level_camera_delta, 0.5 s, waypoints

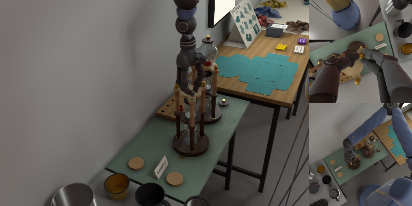R 111 631 1014, 9 99 -10, -83 1 -56, 5, tips 0 -14 176, 15 15 178, -15 11 178. Base. Camera 946, -4 56 83, 100 7 0

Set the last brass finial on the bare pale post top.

R500520500502500501495t500508497i500493497m500494497 B500500500
